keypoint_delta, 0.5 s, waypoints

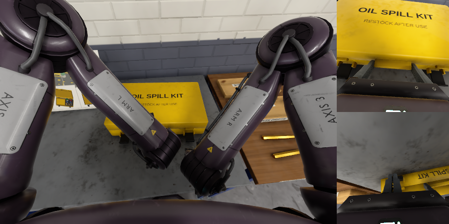R 111 529 216, -3 77 64, -99 -9 7, 2. L -52 506 293, -2 70 71, 100 0 3, 100. Base. Head 0 52. Camera 580, 0 78 62, 100 0 0

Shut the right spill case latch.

R504517499475487516484490509 L499502501496501499505501498 B500500500
